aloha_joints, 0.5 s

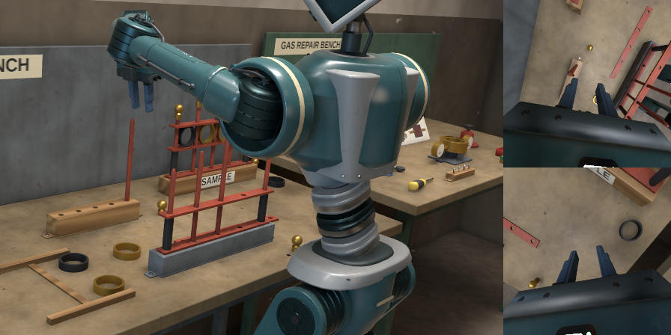R joints 69 68 -77 71 -85 70 -45, 511 -477 153, 18 18 -97, 70 -71 0, 34. L joints 103 12 -102 56 -67 81 -38, 588 42 319, 2 -20 -98, -99 -16 1, 34. Torso joints 434. Base. Camera -728 1134 700, 62 -73 -29, -73 -67 12
[1.804, 0.209, -1.772, 0.978, -1.162, 1.419, -0.672, 0.31, 1.196, 1.186, -1.344, 1.241, -1.476, 1.223, -0.783, 0.31, 0.434, 0.000, 0.000, 0.000]

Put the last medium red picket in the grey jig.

[1.756, 0.082, -1.773, 0.692, -1.168, 1.436, -0.723, 0.31, 1.195, 1.186, -1.344, 1.239, -1.474, 1.223, -0.784, 0.31, 0.434, 0.000, 0.000, 0.000]
